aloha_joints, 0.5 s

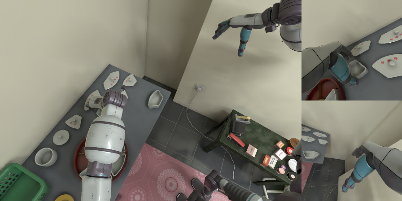R joints 92 68 -33 127 -107 100 -133, 597 -327 408, 0 0 -100, 100 0 0, 119, tips 21 -14 152, 30 130 154, 6 130 155. L joints 86 44 -66 95 34 -86 78, 834 275 65, 0 0 -100, -84 -54 1, 85, tips 21 -5 153, 34 -111 155, 9 -111 155. Torso joints 454. Base. Camera 396 352 898, 34 -35 -87, -64 -77 7
[1.500, 0.771, -1.144, 1.657, 0.585, -1.509, 1.362, 0.72, 0.021, -0.005, 0.153, 0.034, -0.111, 0.155, 0.009, -0.111, 0.155, 1.606, 1.179, -0.580, 2.217, -1.867, 1.745, -2.315, 1.00, 0.021, -0.014, 0.152, 0.030, 0.130, 0.154, 0.006, 0.130, 0.155, 0.454, 0.000, 0.000, 0.000]

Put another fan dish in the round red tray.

[1.470, 0.764, -1.149, 1.642, 0.551, -1.483, 1.382, 0.57, 0.021, -0.016, 0.153, 0.034, -0.102, 0.155, 0.009, -0.100, 0.154, 1.606, 1.179, -0.580, 2.217, -1.867, 1.745, -2.315, 1.00, 0.021, -0.014, 0.152, 0.030, 0.130, 0.154, 0.006, 0.130, 0.155, 0.454, 0.000, 0.000, 0.000]
